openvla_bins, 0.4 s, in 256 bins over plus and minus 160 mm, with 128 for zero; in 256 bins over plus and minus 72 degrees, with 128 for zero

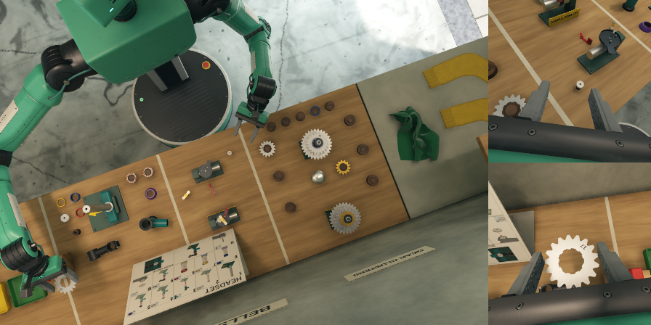R -591 398 1173, 25 65 71, -92 39 -4, 72. L 0 -99 1341, -32 76 56, -91 -40 3, 54. Base. Camera 1457, 0 -9 -100

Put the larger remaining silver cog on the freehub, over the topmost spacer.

126 120 115 128 128 128 145 128 128 128 128 128 128 124 128 128 128
